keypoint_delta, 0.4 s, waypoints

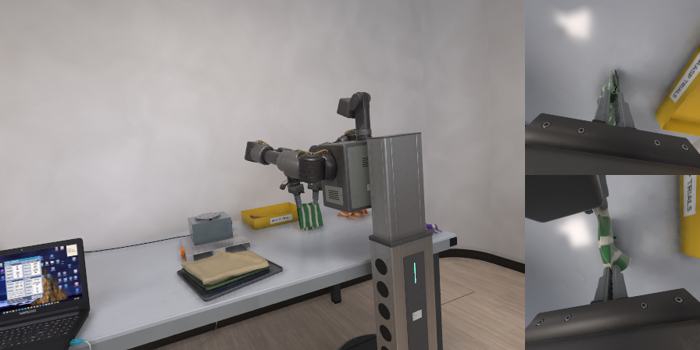R 263 393 1726, -11 99 -4, -35 0 94, 4. L 164 391 1689, 11 99 4, -35 0 94, 10. Base. Camera 545, -1 12 99, 99 11 0

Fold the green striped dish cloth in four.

R502524496498499506501499498 L503518497499500497497501505 B500500500
